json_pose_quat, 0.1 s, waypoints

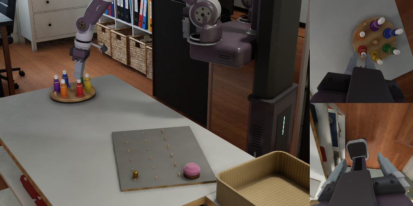R 328 -123 217, 0 0 -100, 0 -100 0, 94. L 542 401 119, 18 10 -98, 51 -86 1, 27. Base. Camera -882 1661 789, 58 -71 -39, -78 -62 -1
{"right": {"position": [0.328, -0.123, 0.217], "rotation": [0.001, 1.000, 0.000, -0.001], "gripper": 0.094}, "left": {"position": [0.542, 0.401, 0.119], "rotation": [0.024, -0.959, -0.264, -0.101], "gripper": 0.027}, "base": [0.000, 0.000, 0.000]}

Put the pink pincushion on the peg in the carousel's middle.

{"right": {"rotation": [0.000, 1.000, 0.000, 0.000]}, "left": {"position": [0.512, 0.433, 0.126], "rotation": [0.030, -0.960, -0.258, -0.100], "gripper": 0.058}}
